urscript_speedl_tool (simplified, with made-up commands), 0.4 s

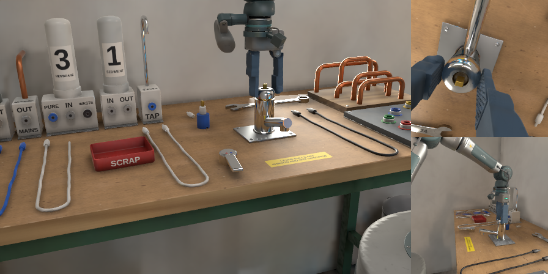R 119 246 970, -2 100 -3, -95 -3 -30, 46. Camera 360, -1 35 94, 100 3 0

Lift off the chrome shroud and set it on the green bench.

speedl(in_tool([0.046, -0.021, -0.001, 0.02, 0.11, -2.17]), a=5)
rq_move(148)
